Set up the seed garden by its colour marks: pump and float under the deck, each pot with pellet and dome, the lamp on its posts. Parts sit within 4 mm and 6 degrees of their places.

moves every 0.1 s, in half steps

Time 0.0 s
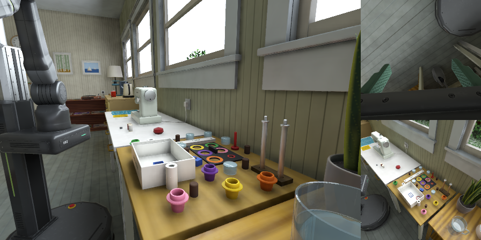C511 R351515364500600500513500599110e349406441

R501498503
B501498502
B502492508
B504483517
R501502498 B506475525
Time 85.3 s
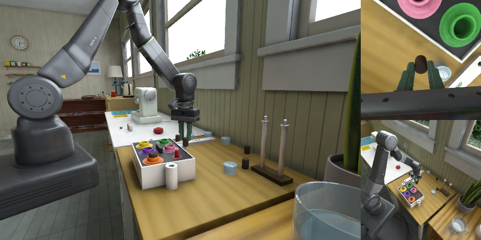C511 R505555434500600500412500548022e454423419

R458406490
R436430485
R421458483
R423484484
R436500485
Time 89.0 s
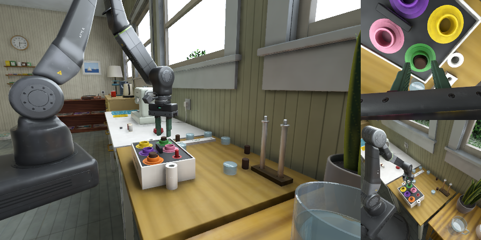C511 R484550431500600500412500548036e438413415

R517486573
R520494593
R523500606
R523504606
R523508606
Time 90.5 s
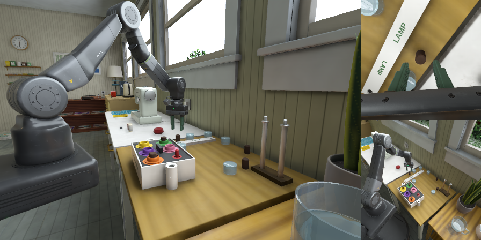C511 R496559487500600500412500548042e446434446

hold
hold
R498512499
R498524499
R498534499
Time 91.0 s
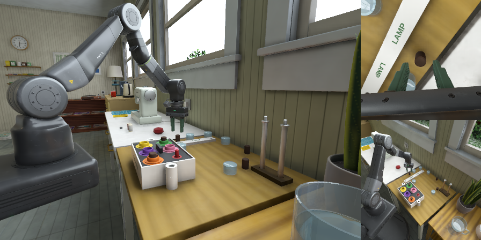C511 R496562487500600500412500548042e446436447

R499536497
R499530497
R500518500
R498508499
hold
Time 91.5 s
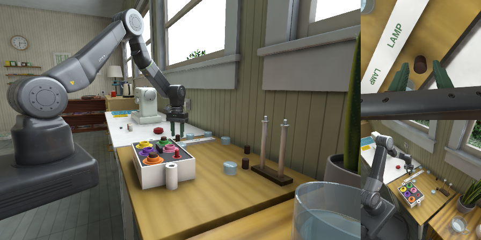C511 R496568487500600500412500548042e448440450

hold
R501498498500500500477
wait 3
R498500499
hold
hold
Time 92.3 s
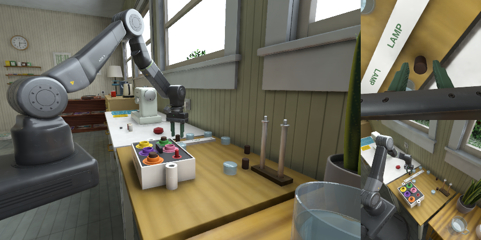C511 R496569487500600500412500548042e448440450

hold
hold
hold
hold
R499498497501500498496
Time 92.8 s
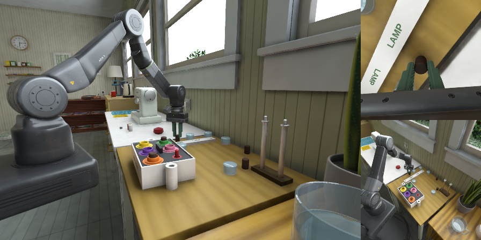C511 R496569487500600500412500548023e448440450

hold
hold
R500498500
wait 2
R497486496
R496470491
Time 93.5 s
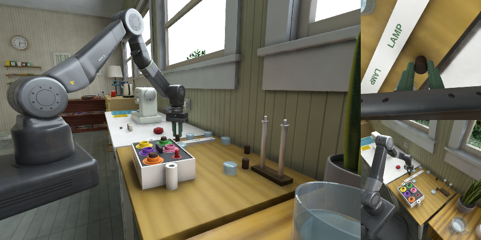C511 R496568487500600500412500548023e448439449

R484454470
R472446445
R464446426
R458454414499500502500
R455462408
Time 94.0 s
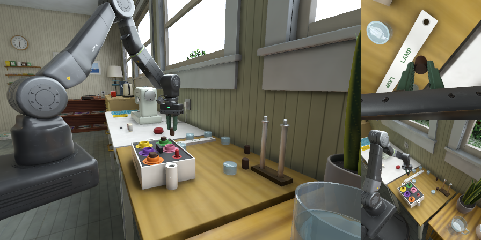C511 R489555472500600500412500548023e441425437

R452466404
R452470404
R452472404
R452474404
R452474404
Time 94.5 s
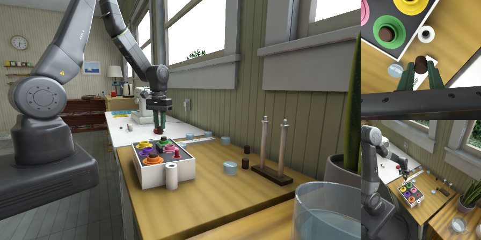C511 R476547446500600500412500548023e431412420

R454476405
R456480410
R463488423
R470494440
R480502461
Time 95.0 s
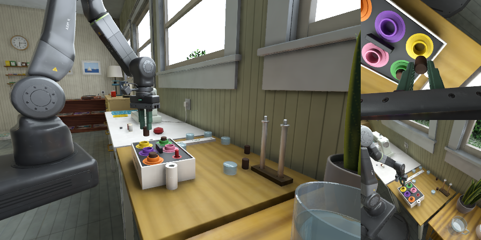C511 R466543425500600500412500548023e422405405

R488506478
R496506491
hold
hold
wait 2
R498506499
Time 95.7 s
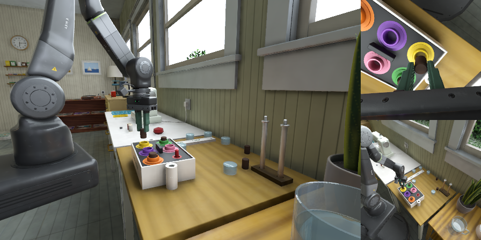C511 R464544422500600500412500548023e422405405

R498514499
R500526500
R500536500
R501536498
R499528497
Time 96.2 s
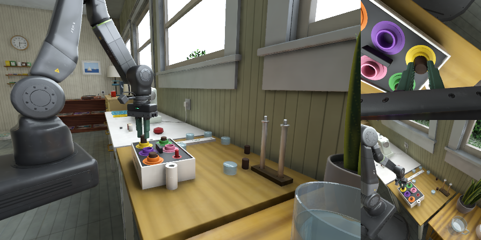C511 R464551422500600500412500548023e429408411

R498518499
R498512499500500500513
R500506500
hold
hold
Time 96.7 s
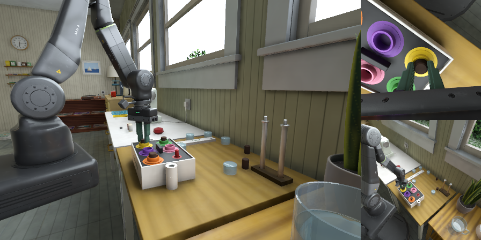C511 R464554422500600500412500548023e432410413

R498500499
hold
hold
hold
R498486499
R503470499
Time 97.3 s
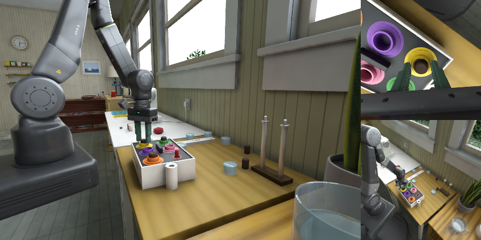C511 R464554422499600500412500548036e431409412

R521462504501502498500
R546462507503504499506
R577472512504504497500
R597486516504504497500
R607500518503504499500
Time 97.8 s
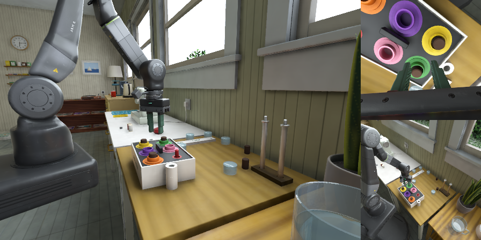C511 R479546424501600502414500550036e432408408

R610506517504504497500
R608508516504504497500
R606510516504506497500
R605510517502506496500
R605510517503504495500
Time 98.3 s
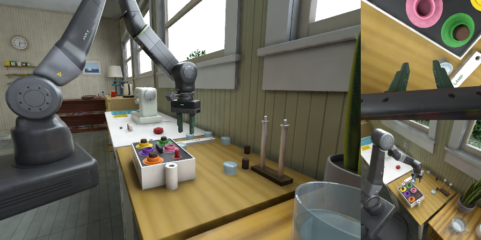C511 R509548429502600505416499554042e451418412

R607510518504504496500
R606510516504506497500
R606510516504506497500
R605510517504504496500
R605510517504504496500
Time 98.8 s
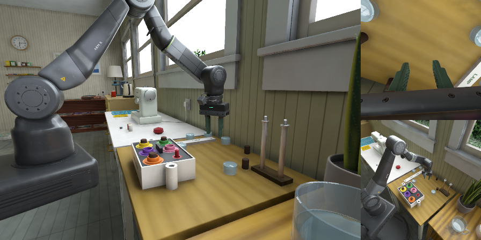C511 R538551434505600508418499558042e467431415

R605510517502506496500
R605512517502506496500
R602516516504504497500
R587518515504504497500
R568518512502504496500
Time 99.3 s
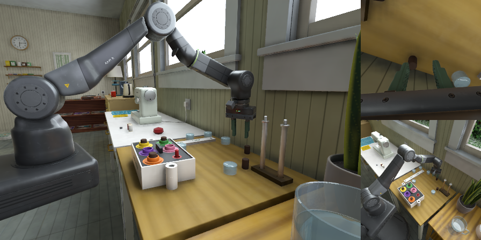C511 R564555438507599510421499561042e483450417

R543514508502502496500
R523512503502502496500
R508506502
hold
hold
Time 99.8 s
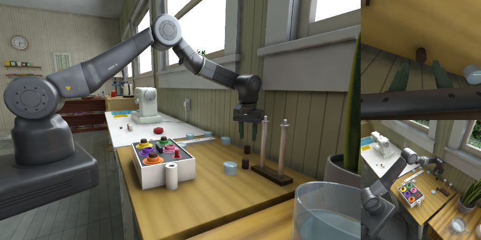C511 R573559440509599511422500563042e487457418

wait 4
R497496501
hold
hold
hold
R497510501
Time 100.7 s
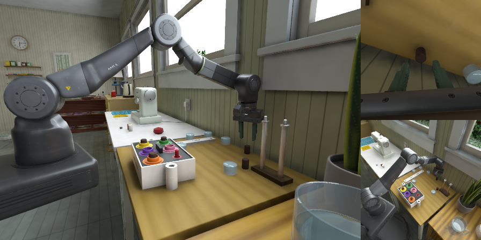C511 R573559440509599511422500563042e487457418

R497524501
R497536501
R498536499
R498528499
R496516498
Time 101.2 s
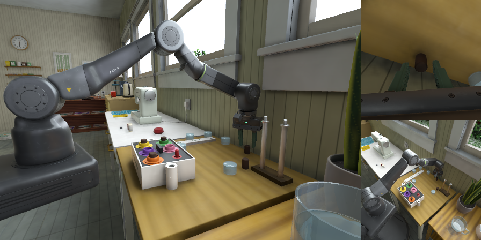C511 R573567440509599511422500563042e489461419

hold
R497500501
hold
R497500501500500500478
hold
hold
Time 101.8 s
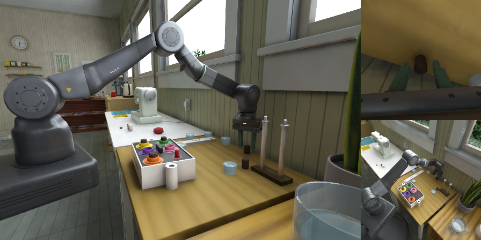C511 R572568440509599511422500563042e489462419

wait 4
R498498499500500500496
hold
hold
hold
R494486499
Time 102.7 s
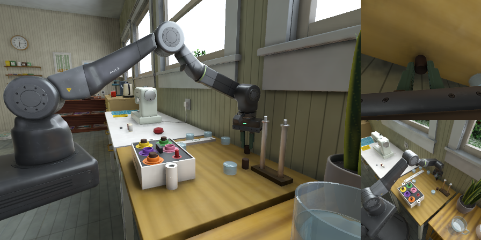C511 R572568440508599511422500563022e489462419

R484472496
R458460486
R431456477
R412458469
R403462467
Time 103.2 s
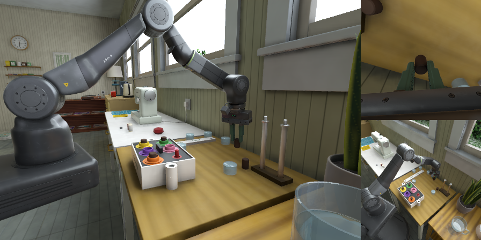C511 R557558434509599511422500563022e480446416

R398466467
R396468466
R396472466
R397472464
R397472464
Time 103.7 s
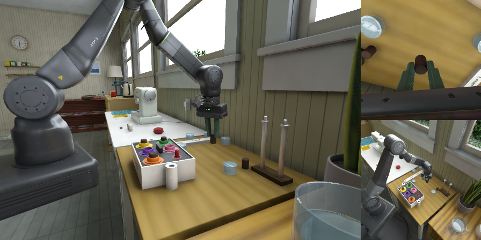C511 R530550425509599511422500563022e463426410

R397472464
R396472466
R396472466
R399476465
R403480467
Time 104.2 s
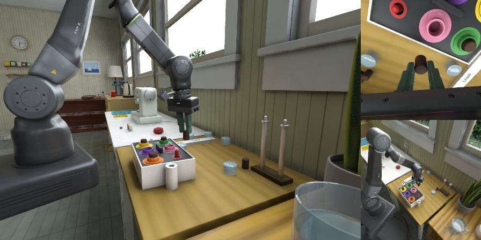C511 R503544415509599511422500563022e444412402

R416486471
R433492477
R456500485
R475506492
R490506497
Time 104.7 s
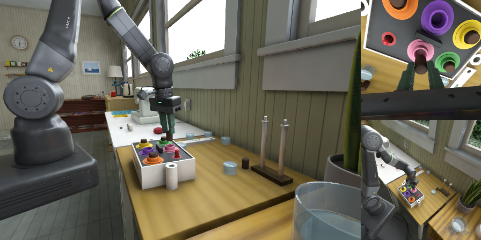C511 R490543410509599511422500563022e434407399

hold
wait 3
R498500499
R498502499
R498508499
R498520499
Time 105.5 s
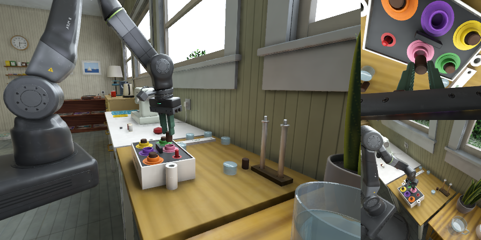C511 R490544410508599511422500563022e436408399

R498532499
R498536499
R498532499
R498524499
R498516499
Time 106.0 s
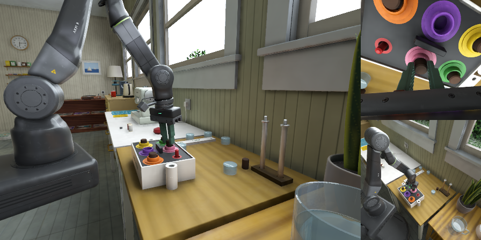C511 R490553410508599511422500563022e443411403

R498508499500500500514
R498504499
hold
hold
R499498502
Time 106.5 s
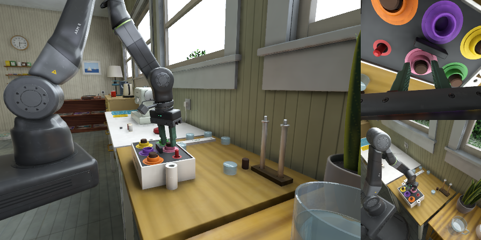C511 R490554410508599511422500563036e445412403

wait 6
R498500499
hold
hold
hold
R498488499
R501474498
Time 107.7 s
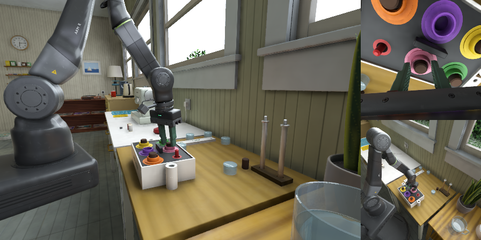C511 R490553410508599511422500563036e444412403

R517464497500504500500
R538464497500512500506
R568476494500518500500
R591490492500520500500
R604504490500520500500
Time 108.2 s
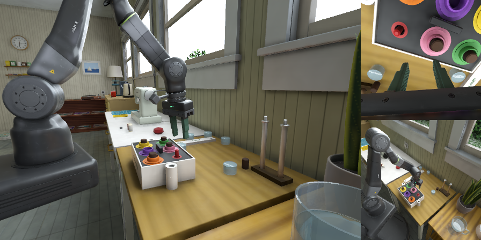C511 R503546409509599510430500571042e445412400

R604510490501522498500
R602514489499522497500
R602516489498522499500
R601518491500522500500
R599518490501522498500
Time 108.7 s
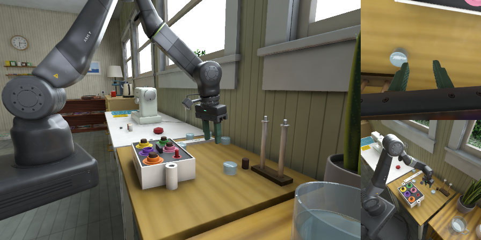C511 R529550407511599507444500583042e463423401

R597518490501522498500
R595520490499520497500
R581522491499518497500
R561522495501514498500
R538516497501510498500
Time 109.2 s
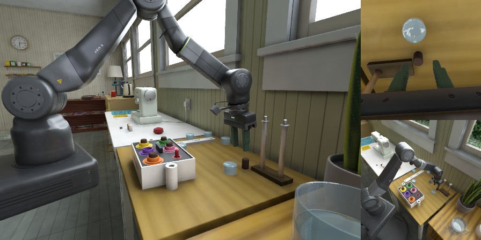C511 R554556404512599505460500592042e478437401

R519514498500506500500
hold
R500500500
hold
hold
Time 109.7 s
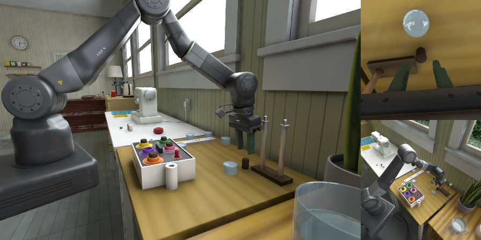C511 R558559404513599505464500593042e480440401

hold
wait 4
R497510501
R497524501
R497534501
R497536501
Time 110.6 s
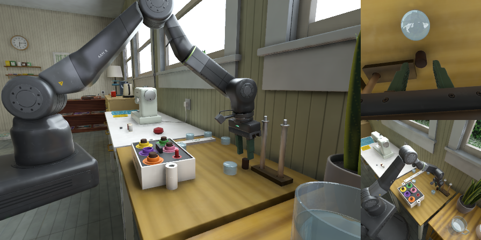C511 R558564404512599505464500593042e482442402

R497528501
R497516501
R497506501
hold
hold
R498498499500500500477
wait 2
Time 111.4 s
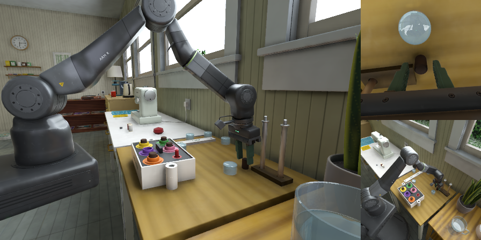C511 R558568404512599505464500593042e484445402

hold
hold
hold
hold
R497498501499500497496
hold
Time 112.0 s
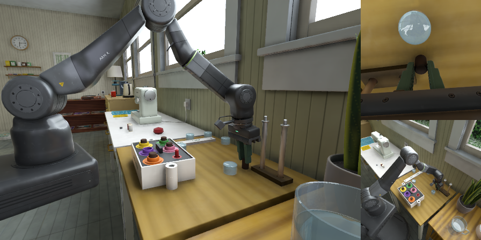C511 R558568404513599505464500593023e484445402

R497498501500500500500
hold
hold
R496484500
R491466500
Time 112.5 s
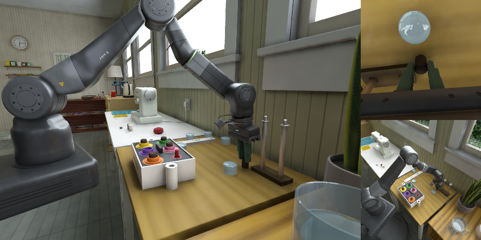C511 R558566404513599505464500593023e483444402

R469444500
R444434501
R420434500
R402446500
R391458499
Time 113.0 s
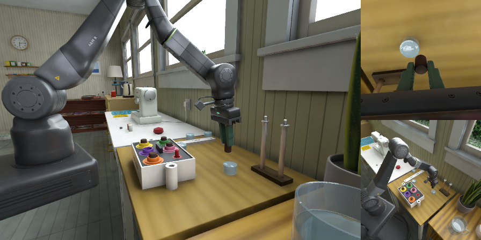C511 R539551404513599505464500593023e469428401

R388466500
R388472500
R386474501
R386476501
R386476499
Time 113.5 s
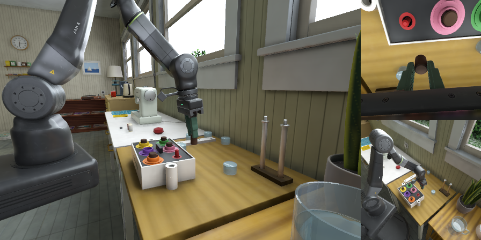C511 R512545404513599505464500593023e447413399

R386476499
R386478501
R387482501
R393490500
R407500498
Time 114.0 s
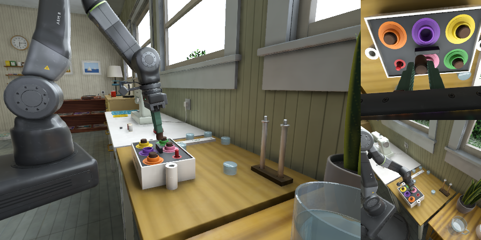C511 R482540404513599505464500593023e425404395

R427510499
R454518502
R479518501
R493512501
hold
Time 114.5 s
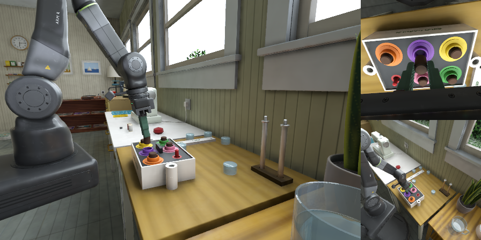C511 R471543403513599505464500593023e421403395

hold
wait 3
R503502499
hold
hold
hold
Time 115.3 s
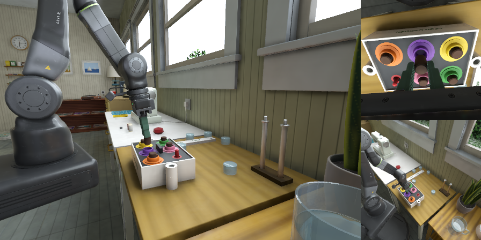C511 R471544403513599505464500593023e422403396

R500506500
R500516500
R500528500
R498536499
R500534500
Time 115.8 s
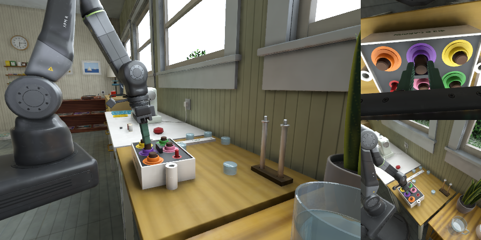C511 R471550403513599505463500593023e429405399

R500528500
R498518499
R498510499500500500513
R498504499
R498504499
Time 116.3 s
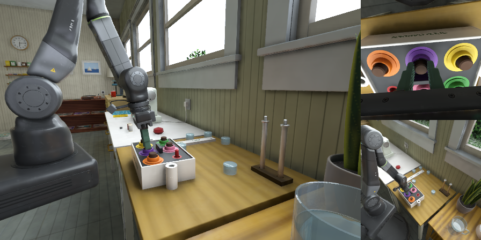C511 R471554403513599505464500593029e435408403

hold
hold
hold
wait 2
R500486500
R501472503
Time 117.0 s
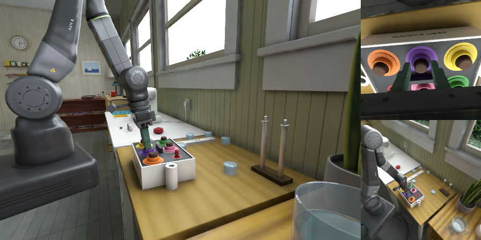C511 R471552403513599505463500593036e434408402

R510464516499500502500
R522464536498500504529
R538476562498500504500
R549490581499500506500
R556504589498500508500
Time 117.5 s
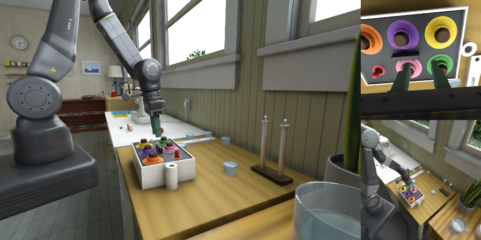C511 R480546418509600504464500593044e430407404

R558510590497500505500
R556516589497500505500
R554518588499500506500
R553524585499500506500
R551528582499500506500
